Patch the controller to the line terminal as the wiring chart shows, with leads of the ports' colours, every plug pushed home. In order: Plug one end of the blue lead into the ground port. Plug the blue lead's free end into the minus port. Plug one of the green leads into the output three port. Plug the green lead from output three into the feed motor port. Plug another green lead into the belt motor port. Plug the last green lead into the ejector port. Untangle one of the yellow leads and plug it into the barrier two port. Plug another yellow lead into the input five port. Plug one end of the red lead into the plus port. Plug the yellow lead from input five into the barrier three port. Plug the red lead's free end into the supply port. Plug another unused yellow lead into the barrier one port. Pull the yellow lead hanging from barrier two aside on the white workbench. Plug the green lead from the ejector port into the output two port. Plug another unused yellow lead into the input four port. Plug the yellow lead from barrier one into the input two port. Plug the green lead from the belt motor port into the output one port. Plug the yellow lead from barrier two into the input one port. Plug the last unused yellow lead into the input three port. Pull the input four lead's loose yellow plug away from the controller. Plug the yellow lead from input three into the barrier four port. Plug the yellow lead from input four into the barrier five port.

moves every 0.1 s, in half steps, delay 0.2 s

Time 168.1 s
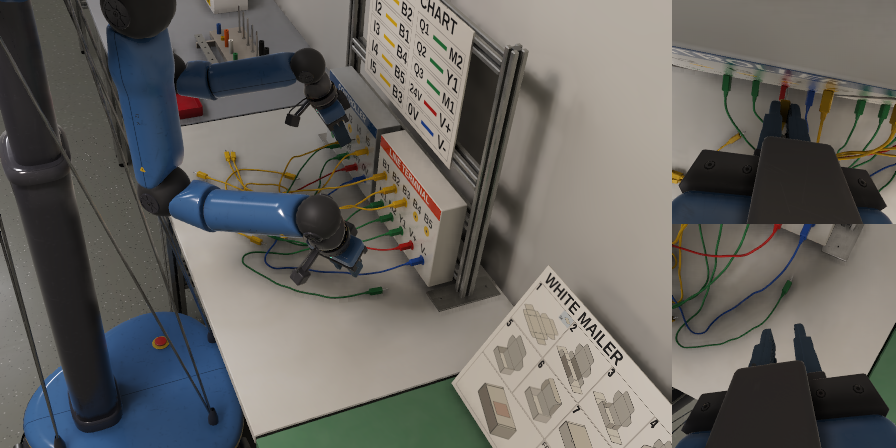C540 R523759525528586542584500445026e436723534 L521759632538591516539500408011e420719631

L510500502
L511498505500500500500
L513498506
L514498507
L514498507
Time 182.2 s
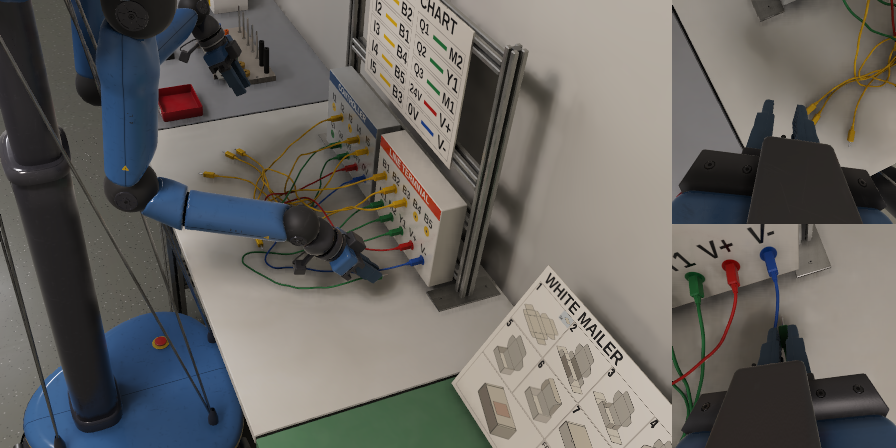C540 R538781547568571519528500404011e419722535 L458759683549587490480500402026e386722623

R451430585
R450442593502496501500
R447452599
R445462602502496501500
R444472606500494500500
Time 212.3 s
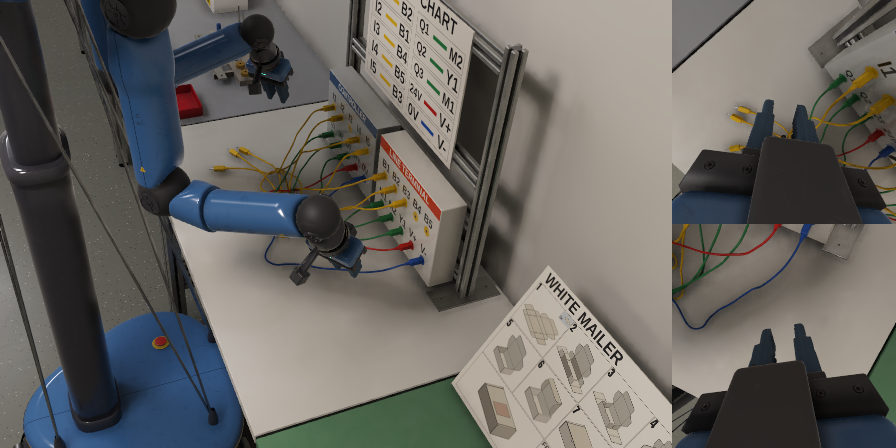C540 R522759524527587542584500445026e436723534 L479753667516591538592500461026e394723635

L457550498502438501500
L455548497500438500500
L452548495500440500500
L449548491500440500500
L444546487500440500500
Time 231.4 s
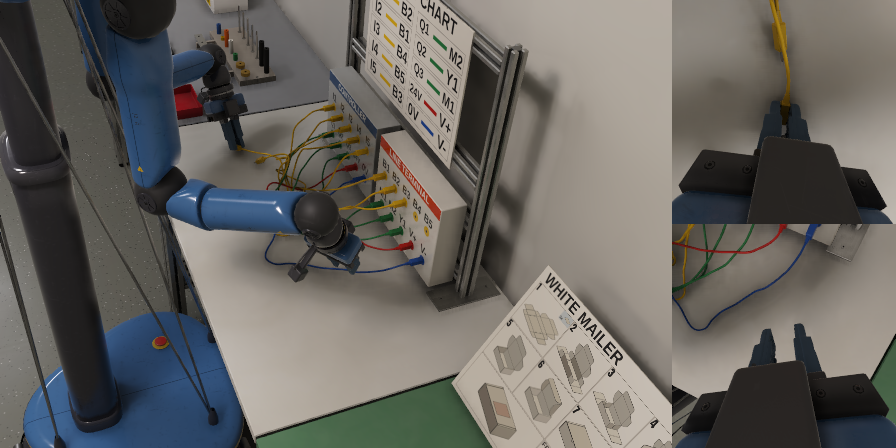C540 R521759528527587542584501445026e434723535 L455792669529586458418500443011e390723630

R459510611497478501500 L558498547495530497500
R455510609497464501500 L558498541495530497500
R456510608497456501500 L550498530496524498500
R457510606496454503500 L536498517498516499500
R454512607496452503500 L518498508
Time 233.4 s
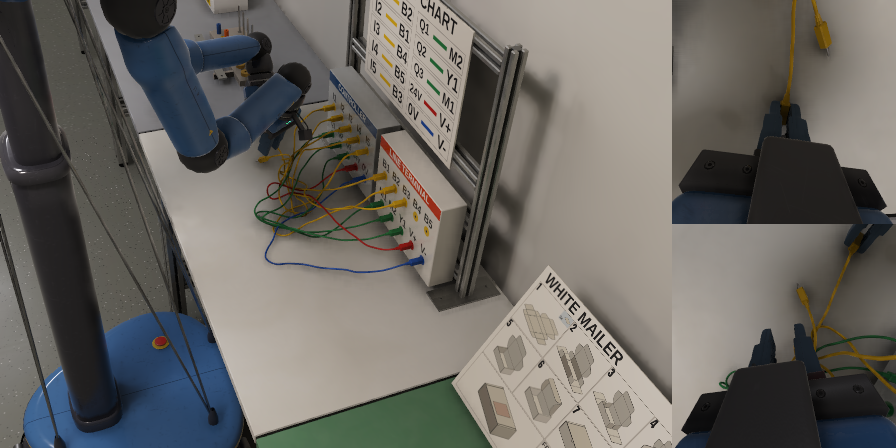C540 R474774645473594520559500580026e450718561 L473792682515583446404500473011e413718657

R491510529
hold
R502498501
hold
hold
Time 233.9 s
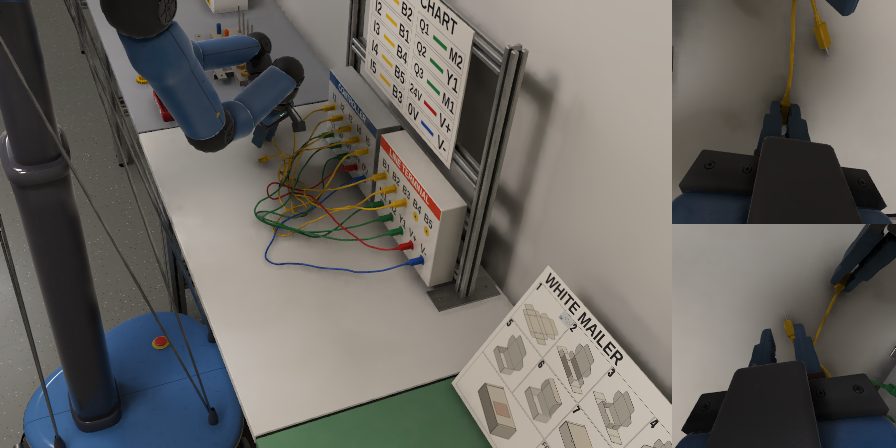C540 R470777655472594520558500581026e452714572 L473792682515583446404500473011e413718657

hold
hold
R506530501483472470496
R512558503471450444500
R508554506481464460500 L499500502
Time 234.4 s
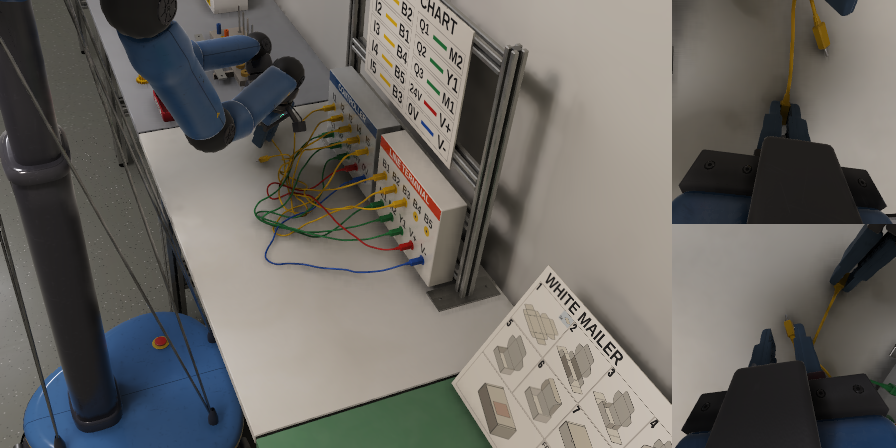C540 R471779655475595517556500583026e452714572 L473792682515583446404500473011e413718657

R500540504493488486500
R497526501
R499514497500500500478
hold
R500500500
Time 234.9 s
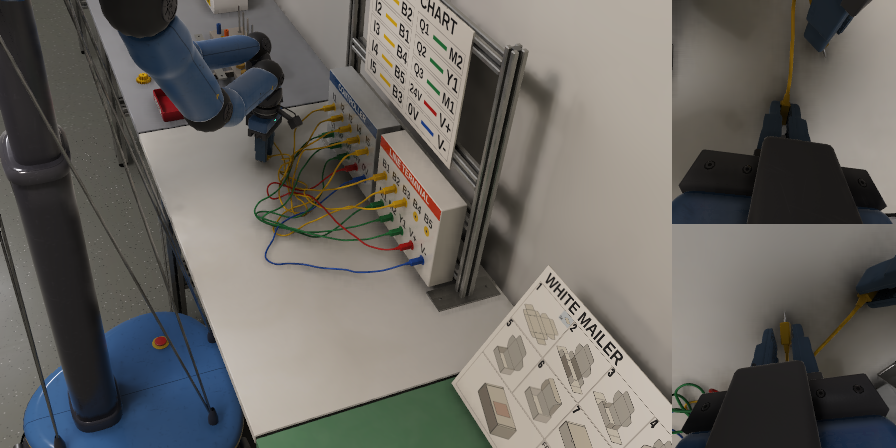C540 R472790656495600502537500593015e450709582 L473792682515583446404500473011e413718657

hold
hold
hold
hold
hold
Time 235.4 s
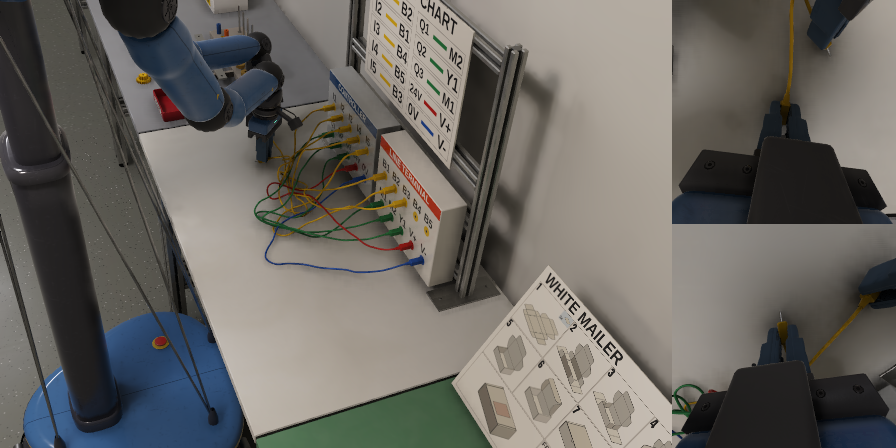C540 R472791656495600502537500593011e450709582 L473792682515583446404500473011e413718657

R499472493502510505500
R499444484506524511500
R505428467508540515500
R511420452508554515500
R519428440509562513500
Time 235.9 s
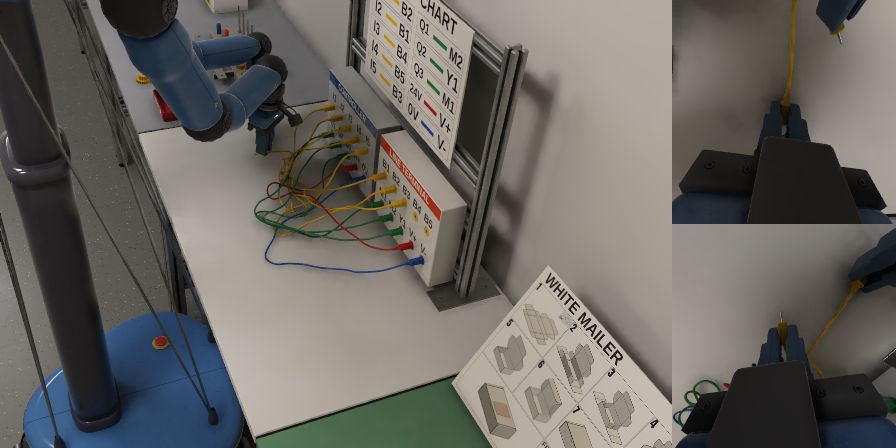C540 R472783653491599506548499588011e450711577 L473792682515583446404500473011e413718657

R524442434510564511500
R528456431511564510500
R532468431512564508500
R537476427510564507500
R540482424511564505500
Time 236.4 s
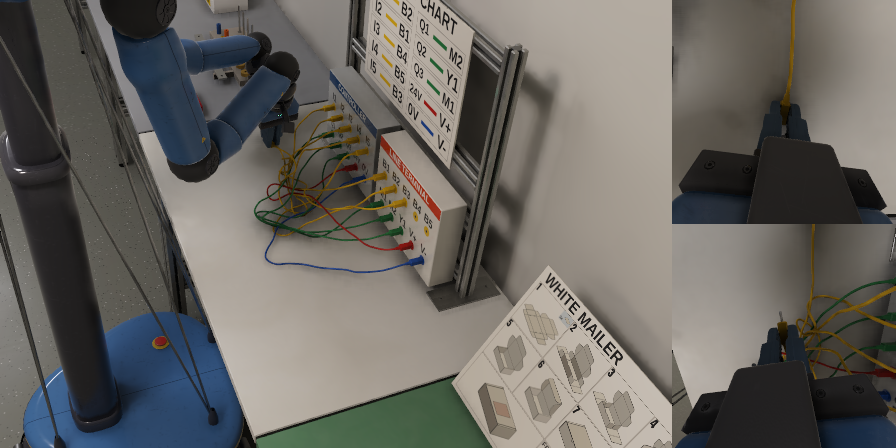C540 R479766636489597524589499545011e446720556 L473792682515583446404500473011e413718657

R546486420513564501500
R551486416512564499500
R557488412512564499500
R560490409512562497500
R566490405509562495500
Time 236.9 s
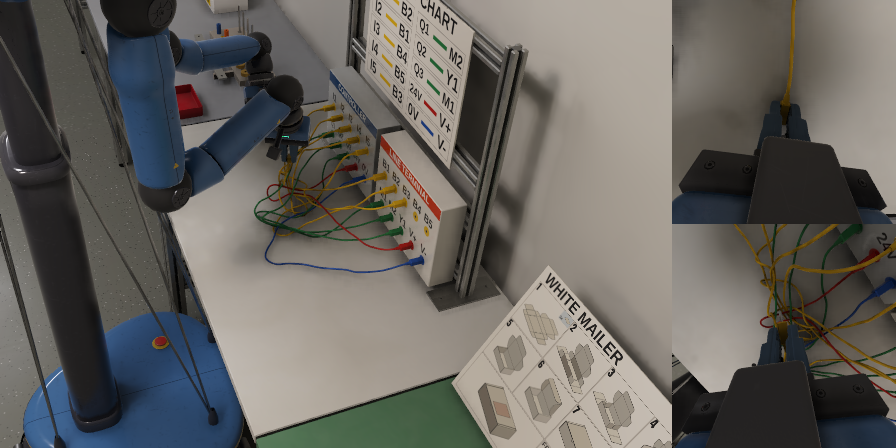C540 R491761614506593537599500485011e436723537 L473792682515583446404500473011e413718657

R573492402507562494500
R579494402507558494500
R579494407506552492500
R566496425503540493500
R547498447502528496500
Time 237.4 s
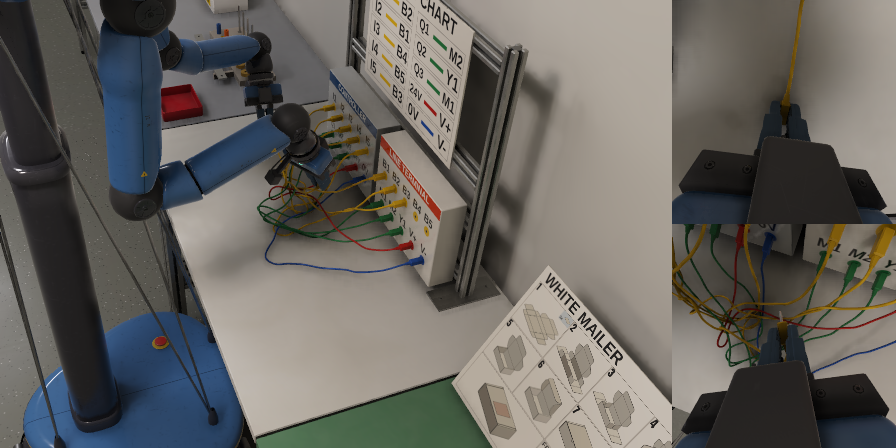C540 R511758588531588536575501434011e424723529 L473792682515583446404500473011e413718657

R526500472499514497500
R509500491
hold
R500498500500500500500
R501498498
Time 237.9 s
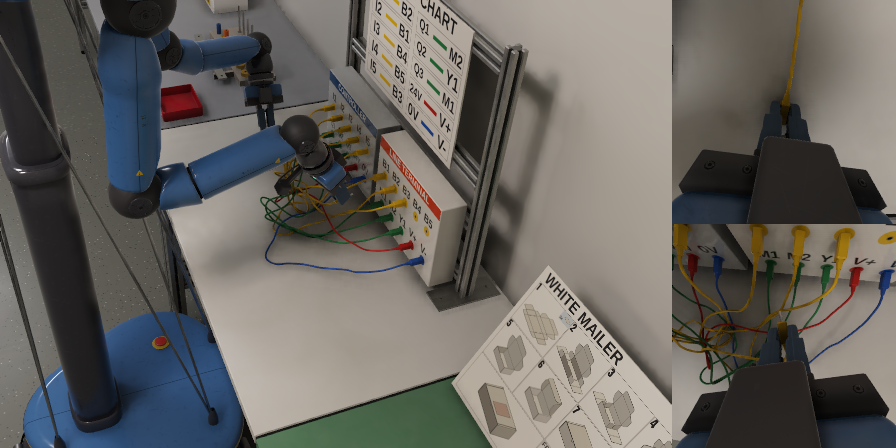C540 R519758578539587531562500422011e424723531 L473792682515583446404500473011e413718657

R512496484500506500500
R529494467500514500500
R548492450500520500500
R565492438498524499500
R579496440498526499500
R586502452499524497500
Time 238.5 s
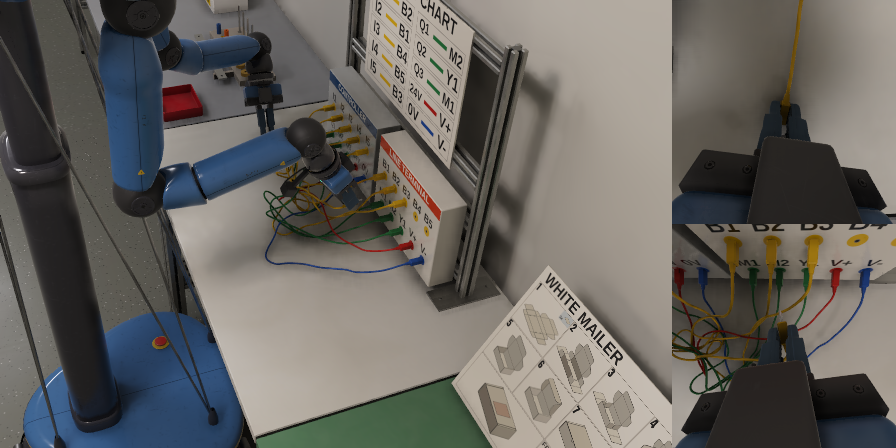C540 R526757571542587528555501416011e426723533 L473792682515583446404500473011e413718657

R575506471499518497500
R555508491498510499500
R530506501
hold
hold
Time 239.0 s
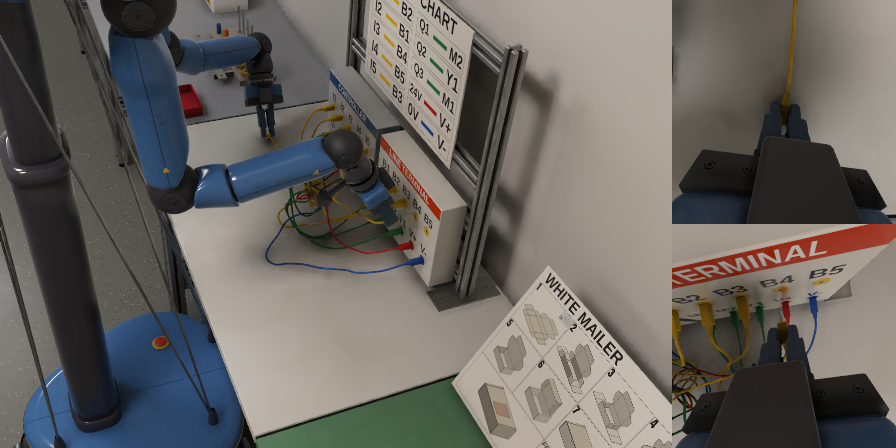C540 R546758561546587519538500408011e441723536 L473792682515583446404500473011e413718657

hold
R500498500
R504498502
R507498503501500498500
R509498504
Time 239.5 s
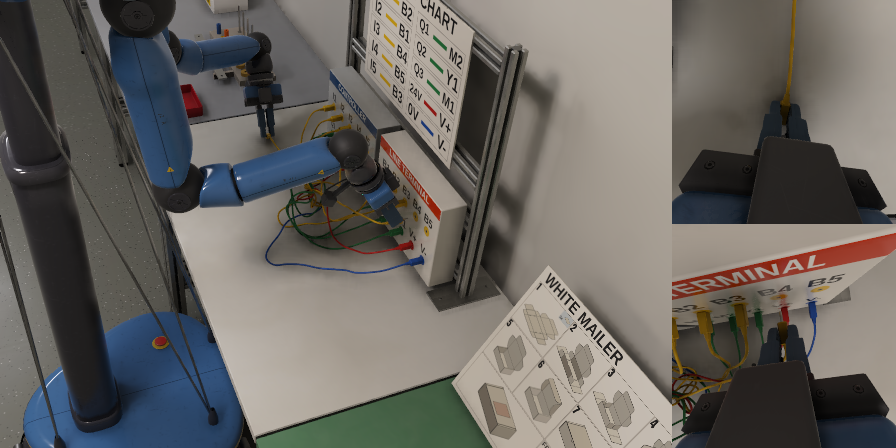C540 R547759561547586519538500407011e442723536 L473792682515583446404500473011e413718657

R509498504
R509498504
R509498504
R509498504
R509498504
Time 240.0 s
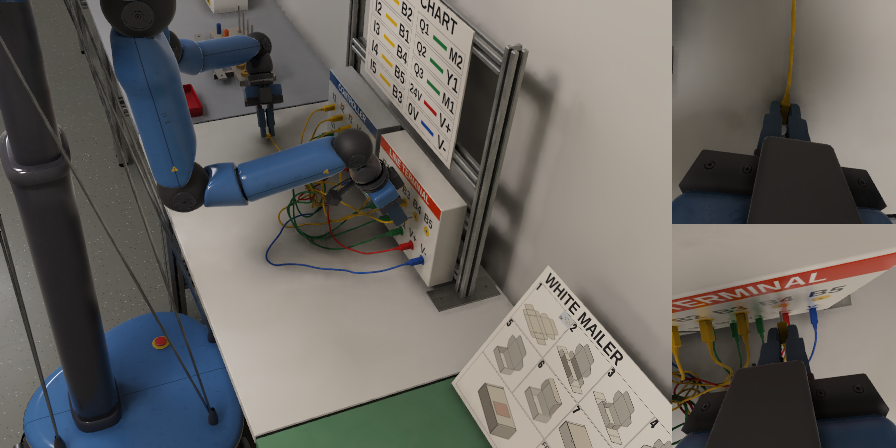C540 R549758562547586519538500407011e445723537 L473792682515583446404500473011e413718657

R509500504
R510500507501498498500
R510500507
R513500506
R514500507
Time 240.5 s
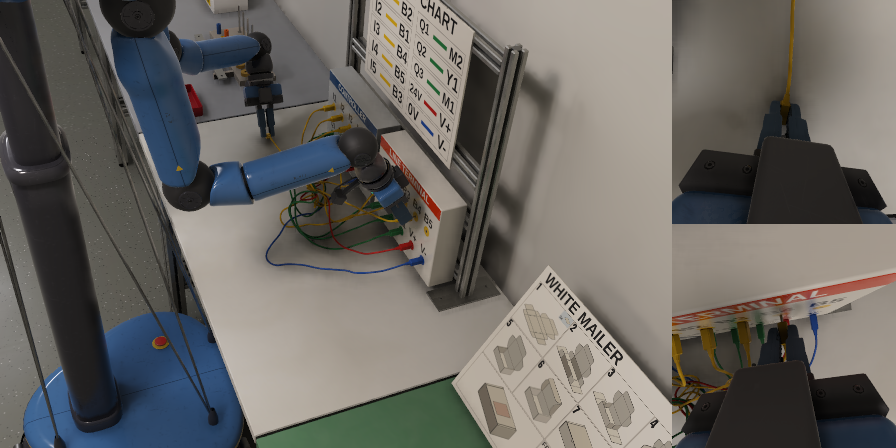C540 R552758563547586519538500407011e447722537 L473792682515583446404500473011e413718657

R516500508
R518500508
R518500508
R516500508
hold
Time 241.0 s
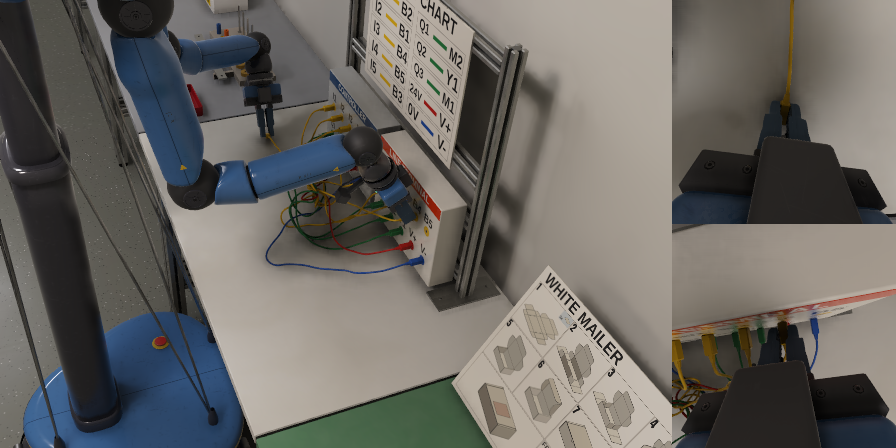C540 R554758564547586519538500407011e450722538 L472792682515583446404500473011e413718657

hold
hold
R506500505
R497500501
R497500501
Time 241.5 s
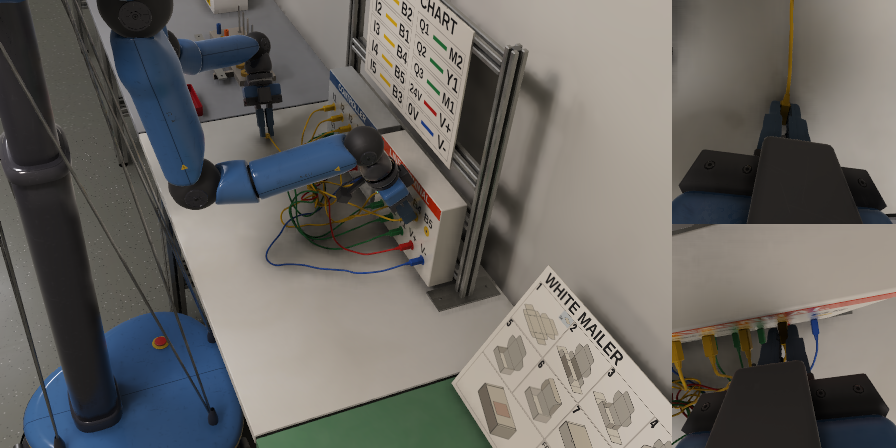C540 R554758564546587519538500407011e450722538 L472792682515583446404500473011e413718657

hold
hold
R497500501500498500515 L489500490508490502500
L480504477517482506500
L469506463524474509500
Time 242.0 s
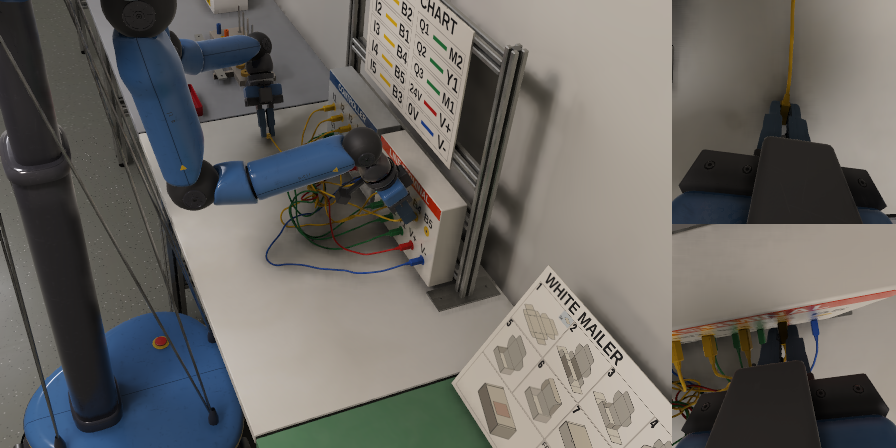C540 R554758564548586519538500407011e449722538 L473792682515583446404500473011e413718657

R497498501500500500500 L463504456527466513500
L461504451528464515500
L464506454528464515500
L472506465523470513500
R500500500 L483504474513480510515
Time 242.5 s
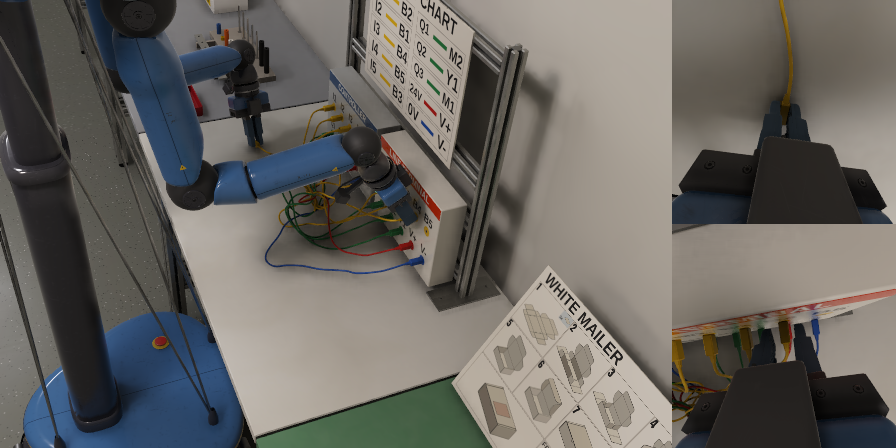C540 R553758564548586519538500407026e448722538 L464793672517594471414500448011e395723637

R496490498 L491504487506490507500
R490478498500498500500 L497502496
R475472502500492500500
R456472508499484502500
R430478531499464502500
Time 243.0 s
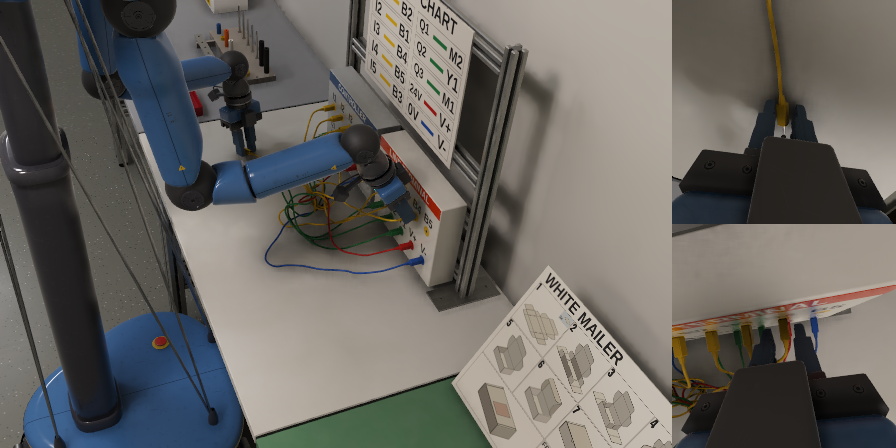C540 R552756564547586520539500408026e448722538 L460794666513598486424500435026e387723631

R408488554499446502500
R402500571498440504500
R409508581496440503500 L499496502
R415514588497442501500 L498474504499494497500
R416516589499444502500 L498446510495488496500
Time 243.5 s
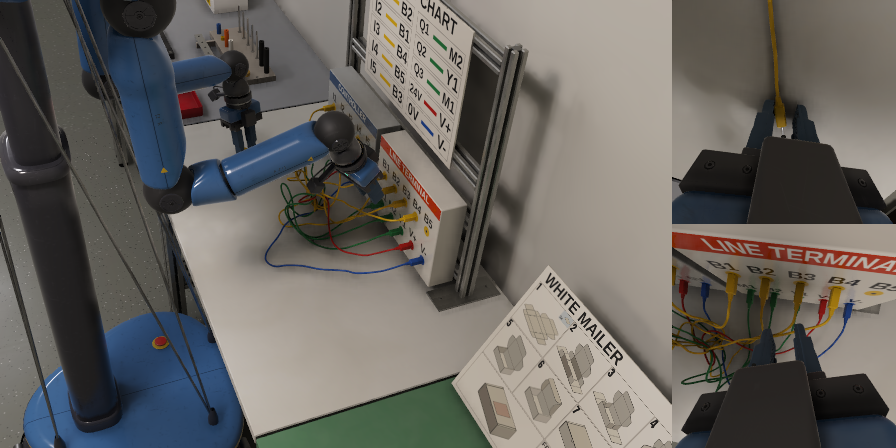C540 R532751574536587534570500428026e437723536 L460794666513598486424500435026e387723631

R418520590498446504500 L492424527491474491500
R420522591498448504500 L483410545487460485500
R423524594499448502500 L478410560485452480500
R425524593497448501500 L475416572486450478500
R425524593497450501500 L471424581488450479500
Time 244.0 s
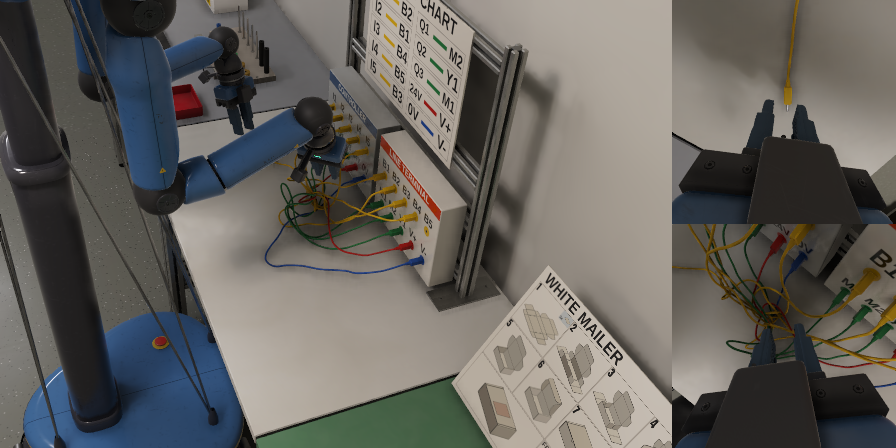C540 R509756599513589545596500473026e434723535 L458778672523596483438501421026e386723628

R427526594499452502500 L472432584490452478500
R430526593500452500500 L476448570494466484500
R433526592498452499500 L480464552497482492500
R433528592498454499500 L488484525
R434528593498456499500 L496496509
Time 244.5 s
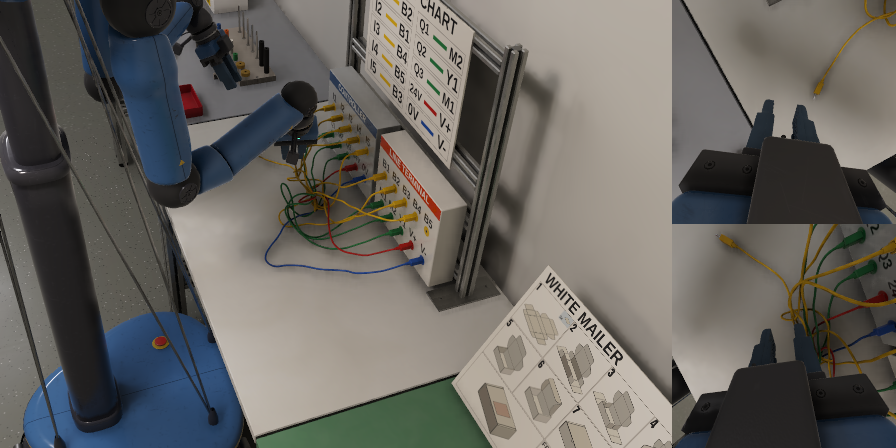C540 R489763624491590544598500520026e440723541 L451758693548587489477501403026e390723628

R434530593498456499500
R435532591500460500500
R437534592500470500500 L501500498
R442534590500482500500
R455532572500492500500
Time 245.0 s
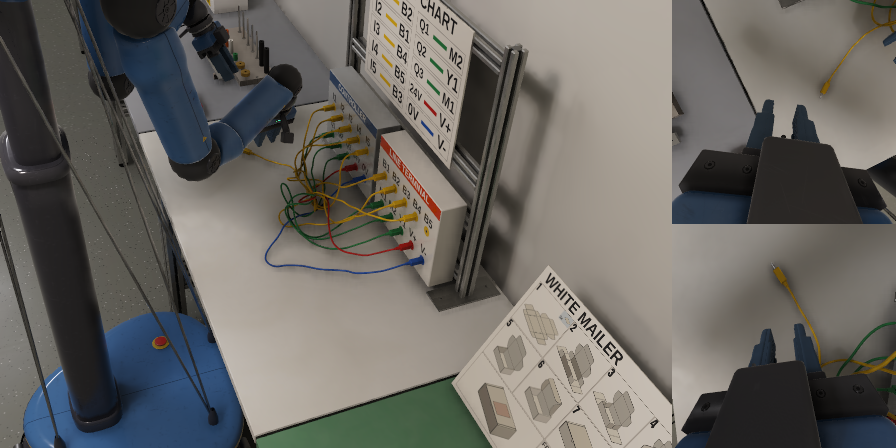C540 R471772649476591534581500558026e447719559 L449756696549587490480500402026e391723630

R471528548
R486516525
R497504507
hold
R500500500
